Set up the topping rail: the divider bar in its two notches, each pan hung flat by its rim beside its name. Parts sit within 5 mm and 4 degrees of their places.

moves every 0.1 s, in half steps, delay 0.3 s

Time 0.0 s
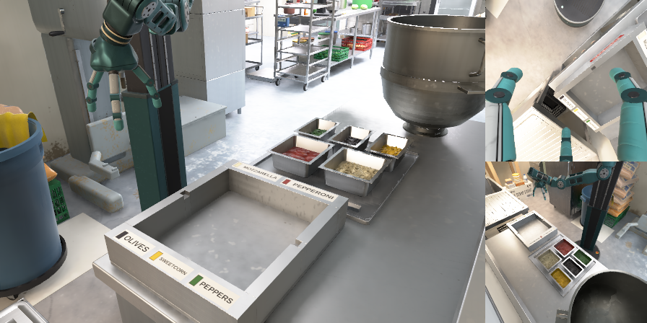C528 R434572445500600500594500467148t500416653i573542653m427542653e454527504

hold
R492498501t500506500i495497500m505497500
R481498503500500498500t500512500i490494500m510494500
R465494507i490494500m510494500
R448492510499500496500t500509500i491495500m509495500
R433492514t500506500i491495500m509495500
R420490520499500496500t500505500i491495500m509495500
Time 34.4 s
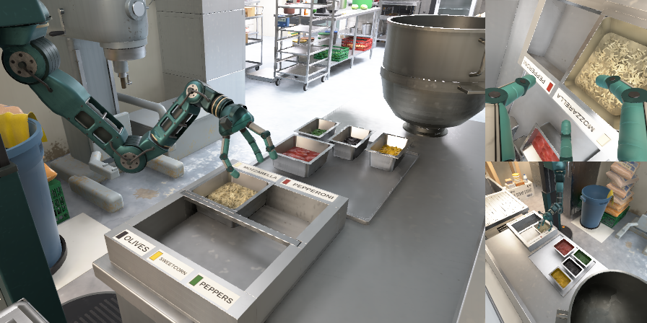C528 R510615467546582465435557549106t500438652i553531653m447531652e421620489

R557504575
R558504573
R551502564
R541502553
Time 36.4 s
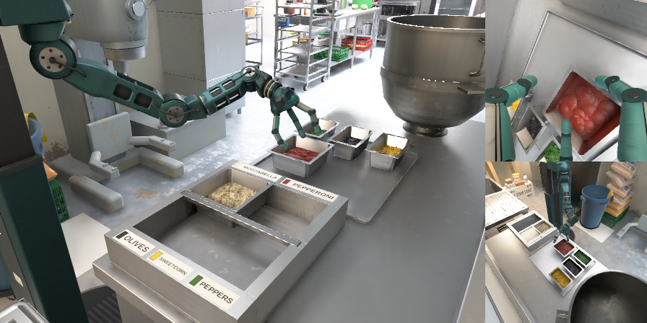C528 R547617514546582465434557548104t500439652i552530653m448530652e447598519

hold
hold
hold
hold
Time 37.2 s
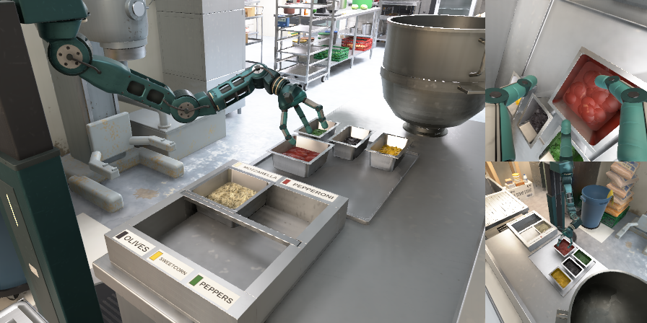C528 R552617520546582465434558549104t500439652i552530653m448530652e453598528

R504526499
R504524499500502500500
R502512500
R500502500
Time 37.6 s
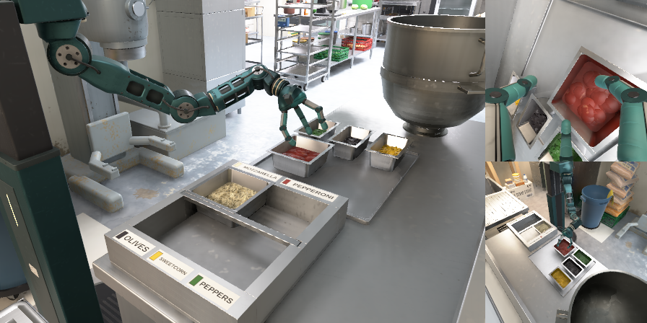C528 R552619520546582465434558549104t500439652i552530653m448530652e453598528

hold
hold
hold
R500520500t500498500i502501500m498501500
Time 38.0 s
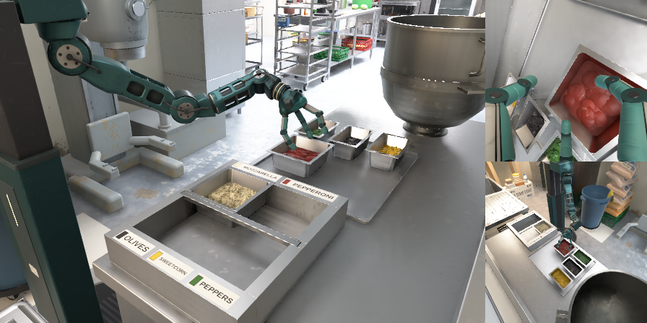C528 R552621520546582465435558549104t500439652i552530653m448530652e453598528

R500540500502500500500t500492500i507504500m493504500
R500546500t500487500i511507500m489507500
R500542500t500487500i515508500m485508500
R500530500t500484500i515509500m485509500
R500516500t500489500i511506499
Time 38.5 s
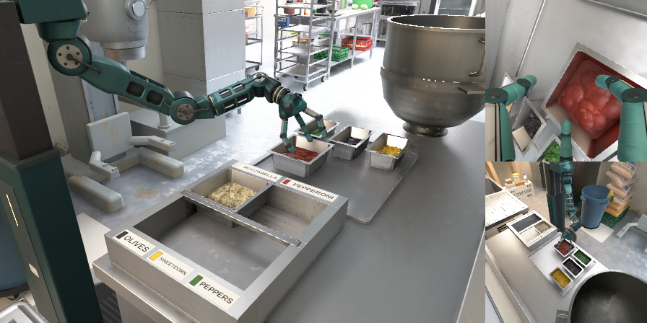C528 R552625520546582465435557550109t500437653i554531653m446531652e453599527

R498514500t500493500i512507498m488507498
Rt500498500i514508496m486508496
R500510500t500499500i516509494m484509494
Ri518510492m482510492
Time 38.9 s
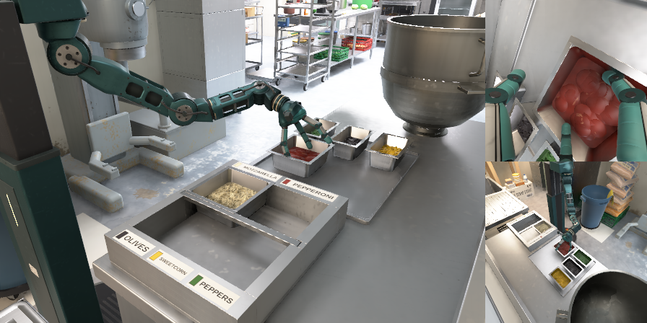C528 R552631520546582466435557550136t500418653i563537656m437537655e452600527

Ri519511491m480511491
Ri521512490m479512490
Ri523513489m477513489
Ri525514487m475514487
R500510500i526515486m473515486
Ri528516484m472516484
Ri530517483m470517483
Ri532518482m468518482
Ri533519481m467519481
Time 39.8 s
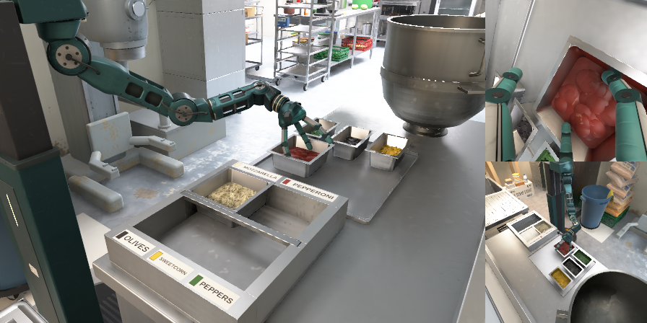C528 R552631520546582466435557550137t500416653i563537656m437537656e452600527

Ri535520480m465520480
Rt500502500i536521479m464521479
hold
hold
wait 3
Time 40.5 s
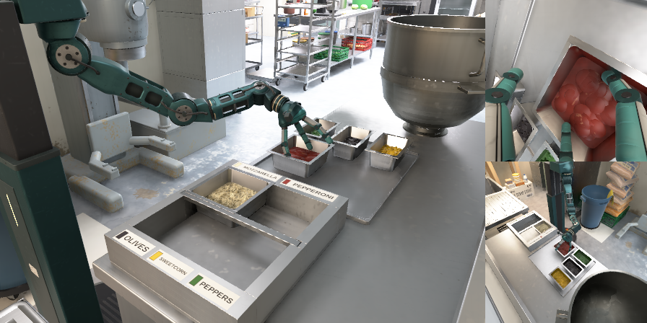C528 R552631520546582466435557550136t500417653i563537657m437537657e452600527

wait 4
R500506500
R500500500
R500486500
R500470500
R500448500
R498432500
R496416497
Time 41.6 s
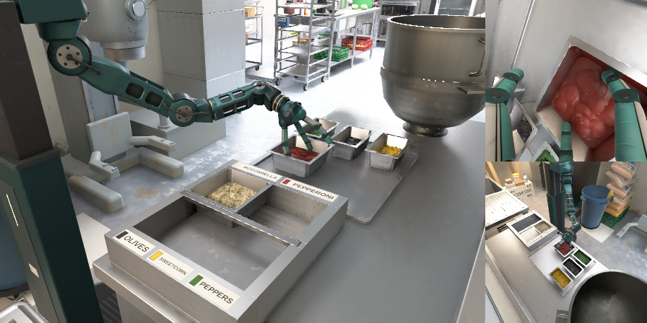C528 R552631520545582466434557550136t500418653i563537657m437537658e452600527

R496412489
R492422456
R485442423
R483462400
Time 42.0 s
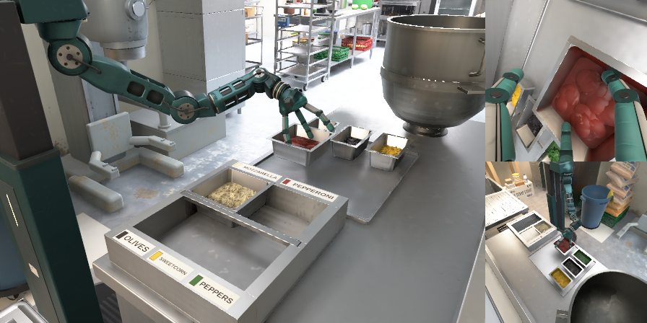C528 R552618519546582466435557550136t500418653i563537657m437537658e454598527

R480480394
R480490394500500500500
R479496396
R479498396
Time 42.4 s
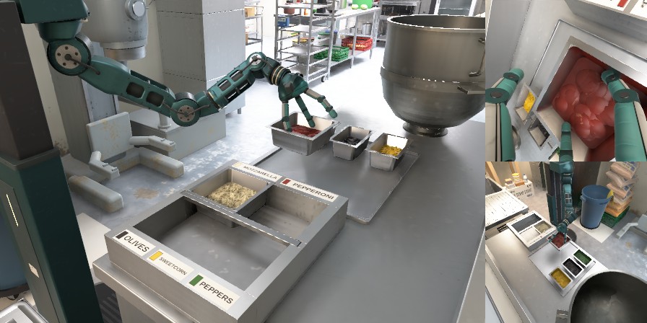C528 R550605505546582466435557550136t500418653i563537657m436537658e455599520

R480498394
R480498394
R479496396
R479498396
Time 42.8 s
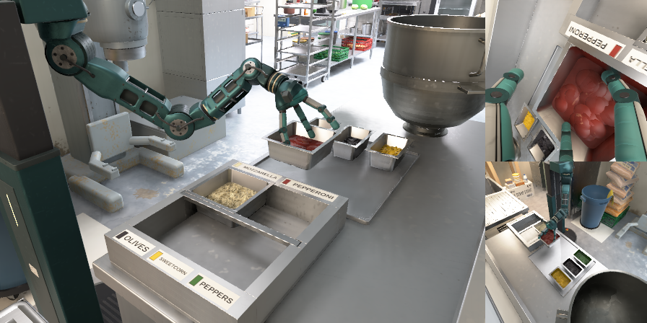C528 R546605482546582466434557549136t500418653i563537657m436537658e453604507

R479498398
R482498408
R485496425
R488496446
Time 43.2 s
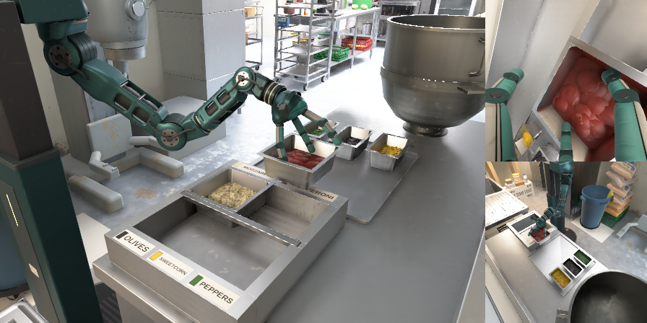C528 R542605458546582466434557549136t500418653i563537657m436537658e450606494

R491496464
R494496483
hold
R498496502
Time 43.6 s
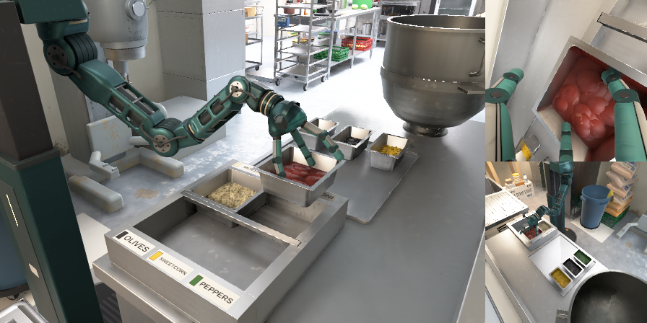C528 R539605441546582466435557549136t500418653i563537657m437537658e449606485

hold
hold
hold
hold
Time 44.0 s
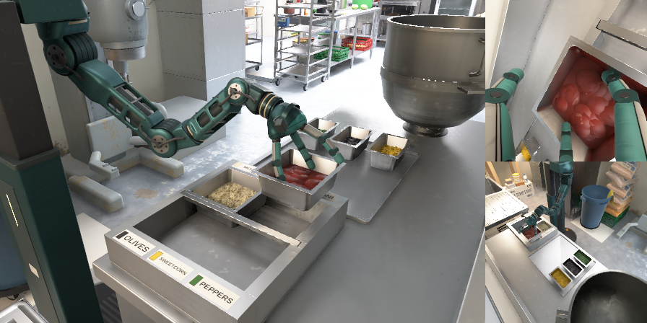C528 R539605438546582466435557549136t500418653i563537657m437537658e448605484

R496494501
hold
R498496502
hold
R498496502
B496500500
B484500499
B471500498
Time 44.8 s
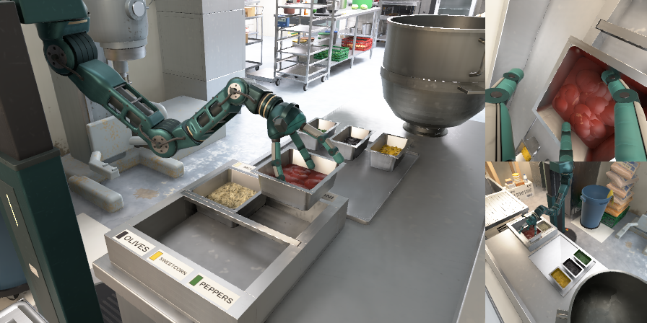C528 R538605438546582466435557549136t500418653i563537657m437537658e448606484

R491494493502498500500 B466500497
B473500497
B488500498
hold
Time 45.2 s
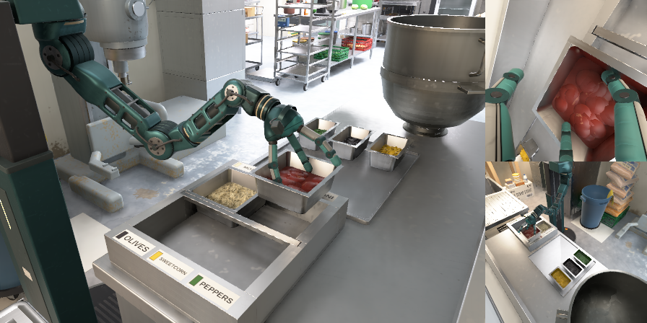C528 R535606434546582465435557549136t500418653i563537657m437537658e445606478

hold
hold
hold
hold
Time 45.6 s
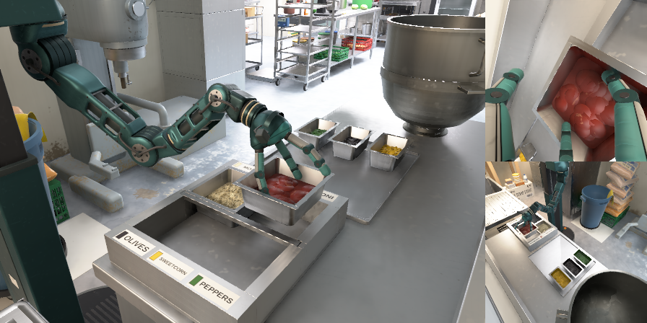C528 R529605425546582466435557550136t500418653i564537657m437537658e440606472

hold
hold
hold
hold
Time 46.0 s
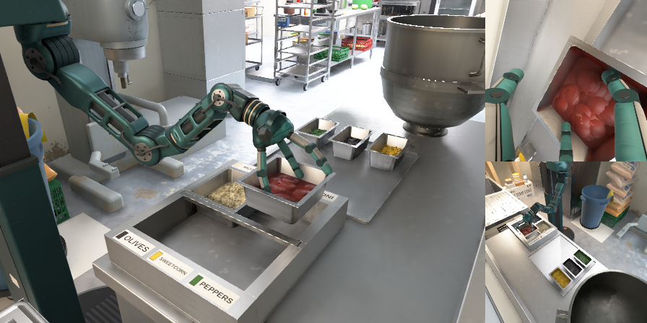C528 R529605426546582466435557550136t500418653i564537657m437537658e440606472

R496508497
R498522498
R500536502502500500500
R500542502
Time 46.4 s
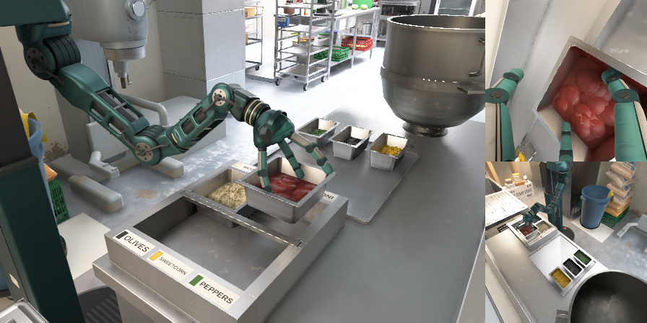C528 R530605427546582466434557549136t500418653i564537657m437537658e440606472

R498550502
R496550499
R498542502
R498534502
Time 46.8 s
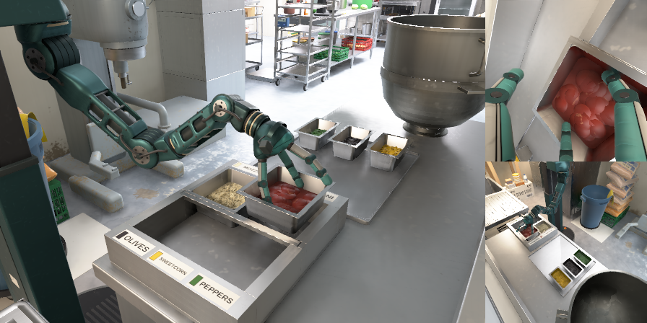C528 R530613427546582467435557550136t500418653i564537657m437537658e438609473

R498524502
R498516502
R498508502
R498506502
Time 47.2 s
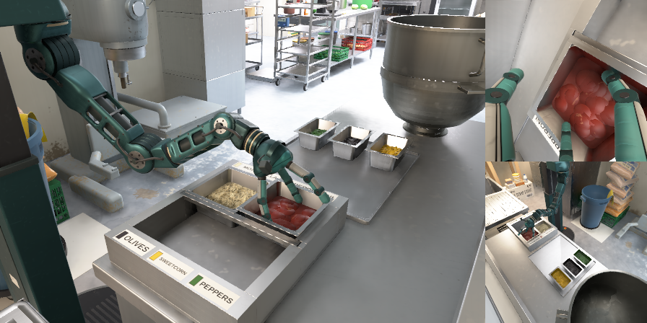C528 R530624426546582466435557550136t500418653i564537657m437537658e434612474

hold
hold
R498502500500500500500t500509500i505503495m495503495
R498498500t500514500i500500495m500500495
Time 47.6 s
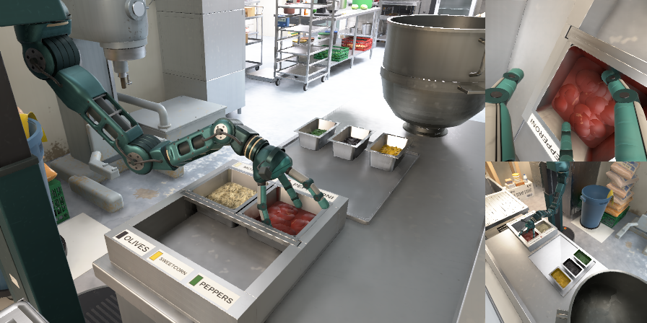C528 R530627427546582466435557550136t500418653i564537657m437537658e433613474

R498488500t500514500i499500496m501500495
R500474500t500510500i496498498m503498497
R499458504t500507500i492495499m507496499
R502448514t500505500i491495500m509495500
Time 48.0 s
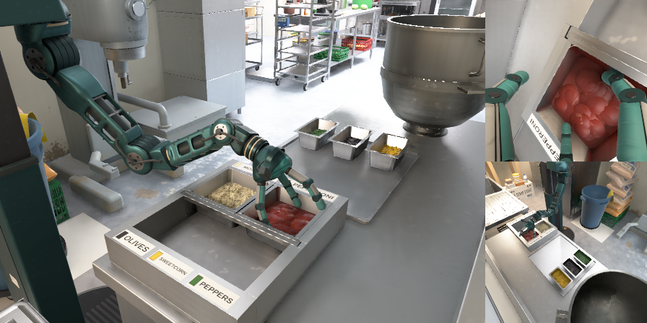C528 R530626427546582466435557550128t500428653i563536654m437536654e433613474

R506454543t500499500i498499500m503498500
R507470572t500509500i485491500m517490500
R510484593t500498500i498499500m502499500
R510496605t500501499
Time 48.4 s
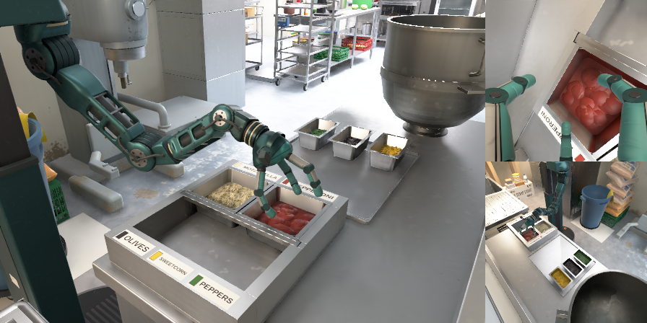C528 R530617429546582466435557550111t500437653i555532653m444532653e436611474

R512502607t500499499m495503499
R512504605
R510504605t500501500
R510502605
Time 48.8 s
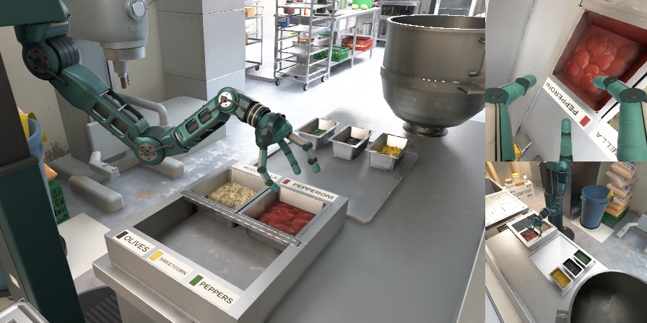C528 R532614450546582466435557550104t500438653i551530653m449530653e438611484

R512502605
R512504605
R512504607
R510504607
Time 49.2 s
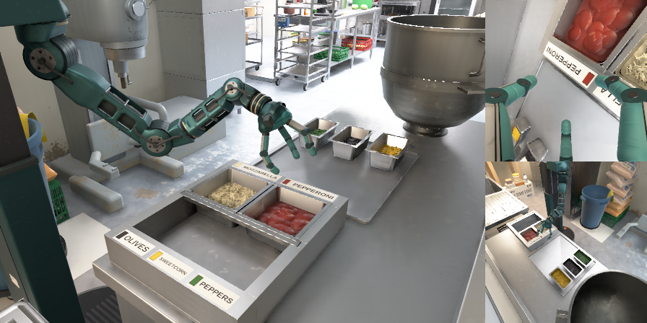C528 R535615473546582466435557550105t500439652i553530653m448530652e439611496

R510502605
R511504603500502502500
R510502593
R509502576500500500500
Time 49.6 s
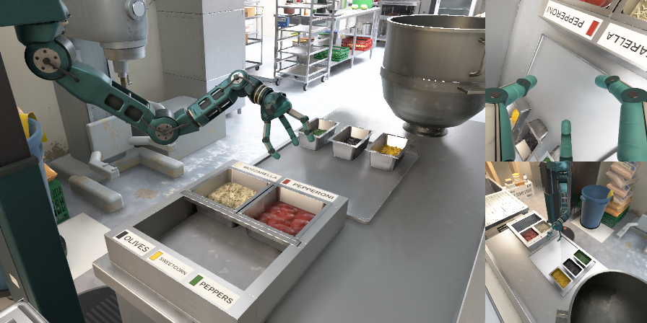C528 R537616497546582466435557550105t500439652i553530653m448530652e441607508

R506502555
R504500537
R501500518
hold
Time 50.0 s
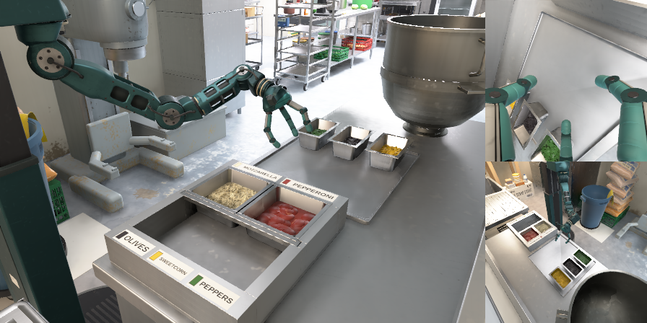C528 R539617515545582465435557550105t500439652i553530653m447530652e443600519

hold
hold
hold
hold
R502500498
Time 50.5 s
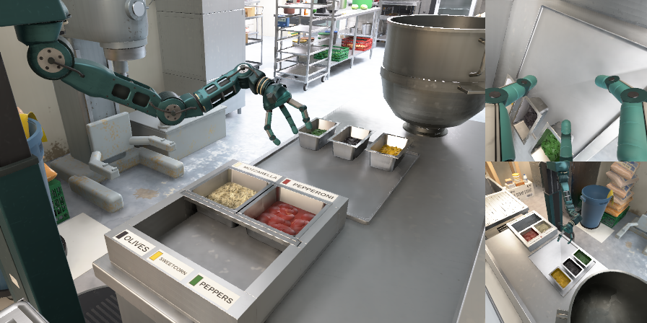C528 R539616519546582465435557550105t500439652i553530653m447530652e443597522

hold
hold
hold
B503500500
B513500500
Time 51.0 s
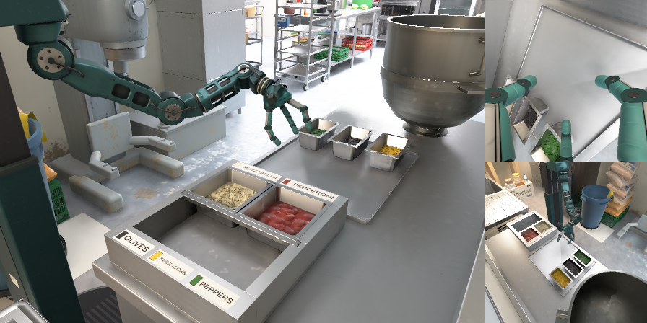C528 R540617519546582465435557550105t500439652i553530653m447530652e444597522

B526500500
B538500501
B549500501
B556500501
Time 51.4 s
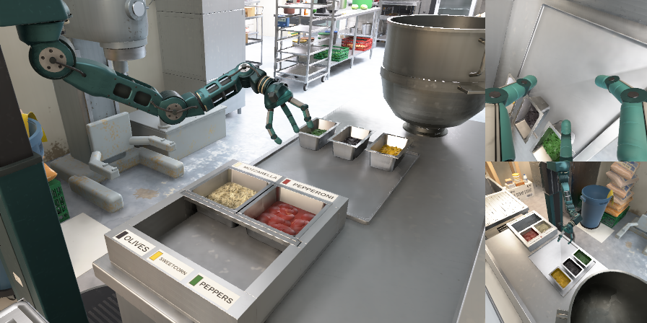C528 R541616521546582466435557550105t500439652i553530653m448530652e445597524

B560500501
B560500501
B558500500
B551500500
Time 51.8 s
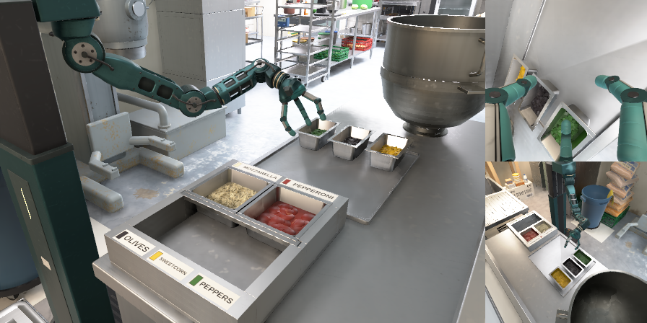C528 R555617540546582466435557550105t500439652i553530653m447530652e457597540

B541500500
R497498495 B530500500
B517500500
hold
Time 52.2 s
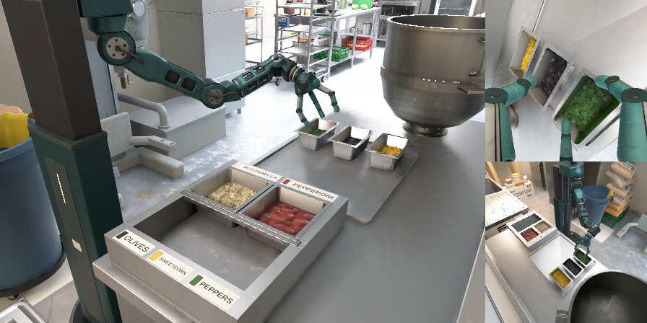C528 R570617559545582465435557550105t500439652i553530653m447530652e472597560

hold
hold
hold
hold
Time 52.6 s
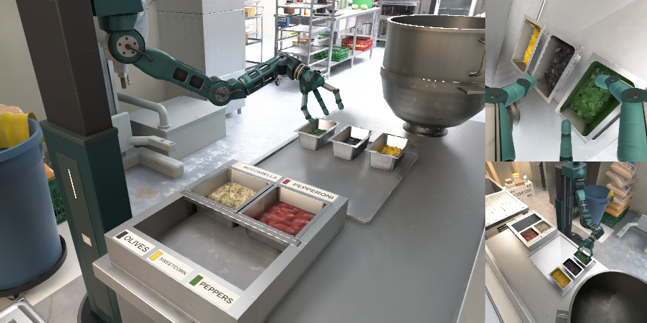C528 R574617564546582465435557550105t500439652i553530653m447530652e477597567

hold
hold
hold
R500512502
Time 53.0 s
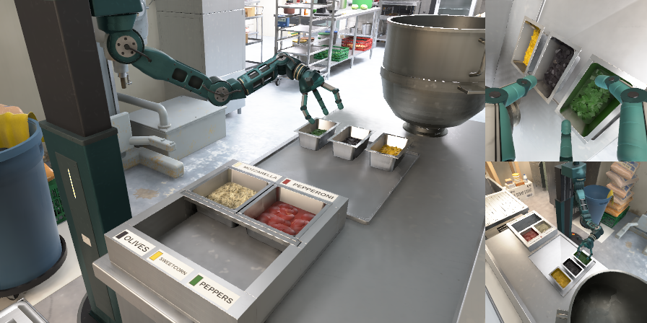C528 R573617564546582466435557550105t500439652i553530653m447530652e477597567

R501526506
R501524506
R502512502
R500504500
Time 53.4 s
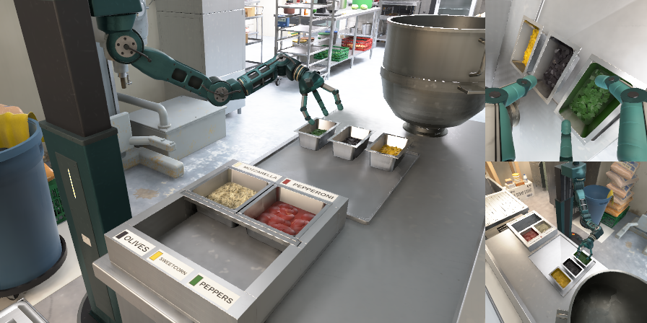C528 R573619564546582466435557550105t500439652i553530653m447530652e477597567

hold
hold
hold
R500520500498500500500t500495500i505503499m495503500
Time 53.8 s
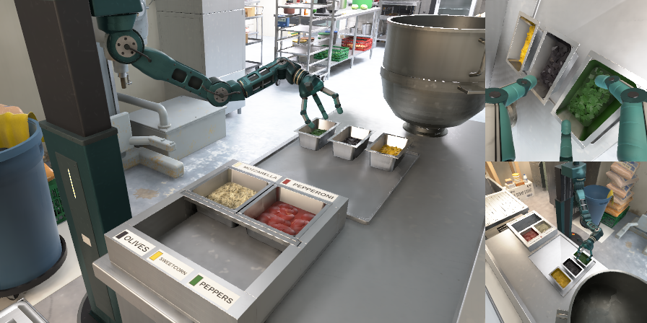C528 R574621564546582466435557550105t500439652i553530653m447530652e477598567

R500538500t500489500i510506499m490506500
R500544502t500487500i514508499m486508500
R500540502t500481500i515509500m485509500
R500530500t500488501i512507500m488507500
R500520500i510506499m490506499
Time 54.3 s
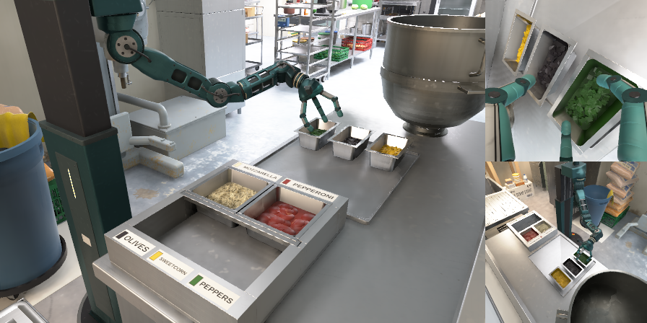C528 R574625564546582465435558549114t500435652i556533652m443533652e476599567

R500516498t500496499i512507497m488507497
Rt500498499i514508495m486508495
Ri516509494m484509494
Ri518510493m482511493
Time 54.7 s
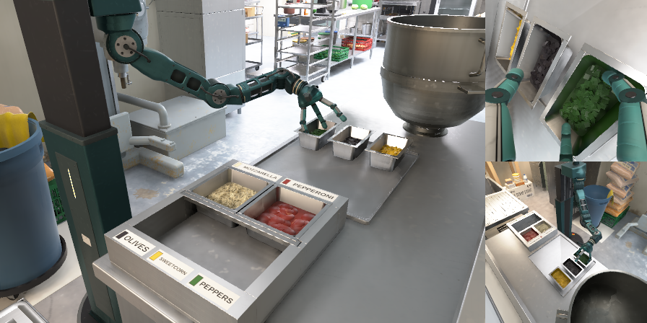C528 R573631565546582465435558549136t500417653i563537655m437537655e476599567

Ri519511492m480512491
Ri521512491m478513490
Ri523513489m477514488
Ri525514488m475515487
Ri526515486m473516486
Ri528516485m471517485
Rt500504500i529517484m470517484
Rm471517484
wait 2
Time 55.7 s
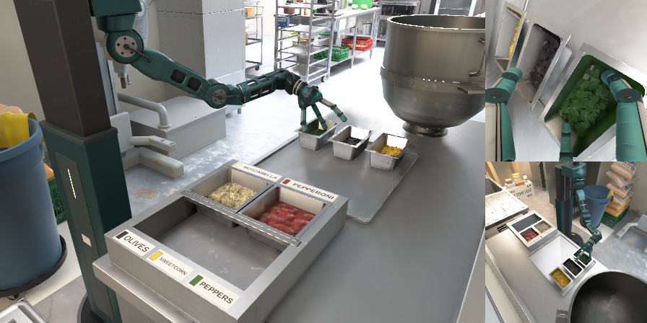C528 R573631565546582465435558550137t500416652i563536656m436537657e476600567

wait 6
R500504498
R500498498
R500486500
R500468500
R500446500
R498430500
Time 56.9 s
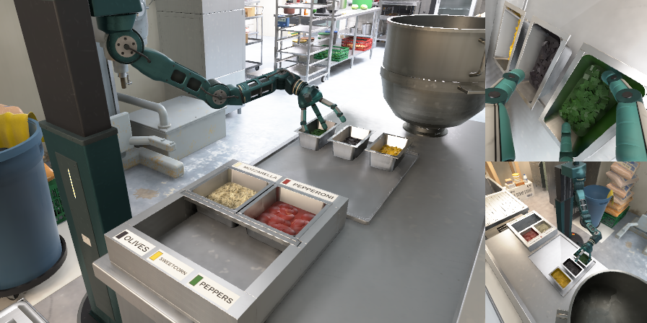C528 R573631565546582465435557550135t500420652i563536656m436537657e476600567

R499420496
R500416486
R497426453
R494444418
